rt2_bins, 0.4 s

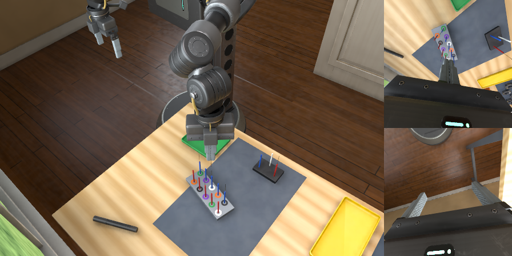R 492 84 194, 0 0 -100, 0 100 0, 110. L 561 658 165, 8 9 -99, -73 68 0, 0. Camera 901 1006 812, -42 -52 -74, -73 68 -5

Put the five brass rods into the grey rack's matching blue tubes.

0 128 128 128 128 128 128 0 128 129 126 128 128 128 247
